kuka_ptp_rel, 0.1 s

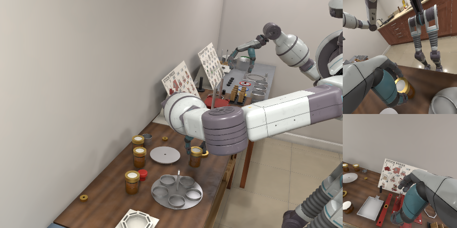R joints 5 56 38 129 74 -86 28, 489 -458 340, 2 30 -95, 100 -6 0, 80, tips 21 7 153, 34 108 154, 9 108 154. L joints 94 43 -98 99 117 -69 -87, 563 99 109, 0 0 -100, 68 73 0, 49, tips 23 -22 153, 35 -91 155, 9 -91 154. Torso joints 524. Base. Camera 307 1305 862, 27 -86 -43, -94 -33 7

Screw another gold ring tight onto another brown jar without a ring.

R: PTP_REL {A1 -1.14, A2 1.11, A3 0.58, A4 0.37, A5 -2.72, A6 -0.80, A7 -2.00}
L: PTP_REL {A1 -0.05, A2 -0.02, A3 0.01, A4 -0.06, A5 0.00, A6 0.00, A7 -0.05}
L: GRIP(34.2)
